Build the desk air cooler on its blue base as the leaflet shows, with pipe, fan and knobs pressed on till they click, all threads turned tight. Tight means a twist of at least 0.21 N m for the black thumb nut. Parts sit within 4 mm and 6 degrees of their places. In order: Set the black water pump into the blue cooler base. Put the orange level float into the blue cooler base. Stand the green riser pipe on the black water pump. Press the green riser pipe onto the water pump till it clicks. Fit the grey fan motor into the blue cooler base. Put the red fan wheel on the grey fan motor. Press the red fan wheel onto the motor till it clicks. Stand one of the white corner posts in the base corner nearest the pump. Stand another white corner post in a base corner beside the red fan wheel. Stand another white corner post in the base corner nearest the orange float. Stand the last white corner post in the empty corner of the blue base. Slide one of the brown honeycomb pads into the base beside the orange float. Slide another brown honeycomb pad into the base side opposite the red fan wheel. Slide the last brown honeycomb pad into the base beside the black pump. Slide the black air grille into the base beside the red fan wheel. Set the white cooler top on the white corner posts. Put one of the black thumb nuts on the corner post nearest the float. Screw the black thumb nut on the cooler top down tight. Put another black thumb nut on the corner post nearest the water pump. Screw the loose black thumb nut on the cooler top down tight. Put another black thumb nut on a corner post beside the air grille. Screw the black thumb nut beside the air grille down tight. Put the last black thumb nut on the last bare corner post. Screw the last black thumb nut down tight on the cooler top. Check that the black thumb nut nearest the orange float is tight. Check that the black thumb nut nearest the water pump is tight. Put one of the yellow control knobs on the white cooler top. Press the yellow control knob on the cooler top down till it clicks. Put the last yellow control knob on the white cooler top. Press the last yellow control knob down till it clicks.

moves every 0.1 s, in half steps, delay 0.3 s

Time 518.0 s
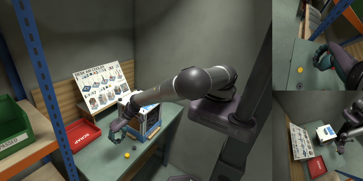C527 R481645393499600500410499457020t515529624i524563625m507563625r490541557l479541552e545545350

R588370586500488500500e517412538
R592378591498488499500e511418547
R599404598498486499500e493434557
R607440605499484497500e470456573
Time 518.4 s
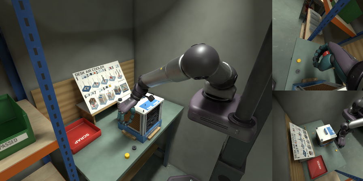C527 R492624405499600500413500451020t515529624i524563625m507563625r490542556l478541551e549530354

R596484596499484497500e450484575
R573526573501486498500e440512564
R545542546e449524546
R524536522
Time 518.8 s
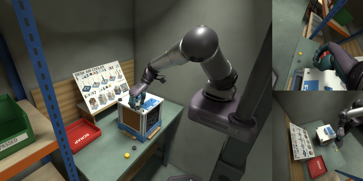C527 R507610419500600500416499445020t515529624i524563625m507563625r490542556l478541551e549519361

R511520509500498500500
R507506504
hold
hold
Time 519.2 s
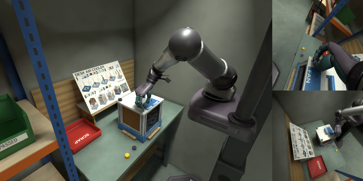C527 R513615426500600500419500441020t515529624i524563625m507563625r490542556l478541551e541520370

hold
R503504499
R503512499502500501500
R502520501
R502526501
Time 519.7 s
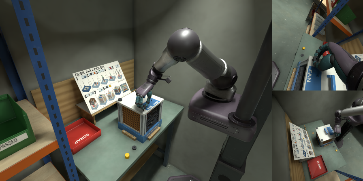C527 R514616426500600500419500441020t515529624i524563625m507563625r490542556l478541551e540521371

R502526501
R503522499
R504514500
hold
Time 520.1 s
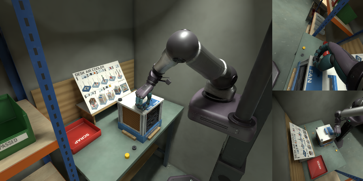C527 R514618426500600500419500441020t515529624i524563625m507563625r490542556l478541551e539522371

R503502502
hold
hold
Re504488509
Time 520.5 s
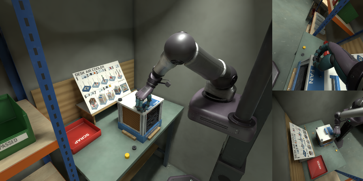C527 R514621426500600500419500441020t515529624i524563625m507563625r490542556l478541551e538524371

Re511454532
Re521422557
R503502502e529404579
Re535402589
Re539408594
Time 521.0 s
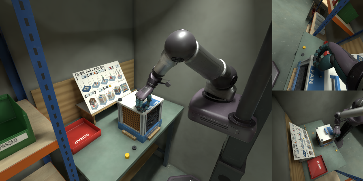C527 R514621426500600500419500441020t515529624i524563625m507563625r490542556l478541551e538522373

Re539416597
Re541426598
Re541434598
Re542444596
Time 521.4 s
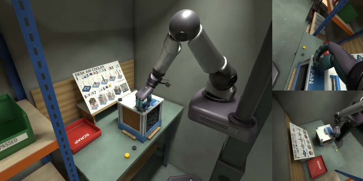C527 R514621426500600500419500441020t515529624i524563625m507563625r490542556l478541551e543508385

Re542452593
Re539460589
Re539468587
Re537474586
